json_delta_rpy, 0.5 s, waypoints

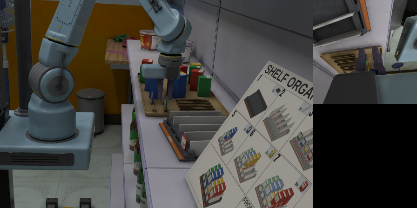R 406 -128 88, 0 0 -100, -100 -4 0, 16. Base. Camera 251 -1193 413, 11 94 -31, 99 -10 6

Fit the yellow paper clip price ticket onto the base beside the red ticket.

{"arm": {"position": {"x": 13.2, "y": 158.5, "z": -15.1}, "rotation": {"roll": 0.0, "pitch": -0.2, "yaw": -2.8}}, "base": {"forward": 0.0, "left": -0.1, "turn_left": 0.0}}
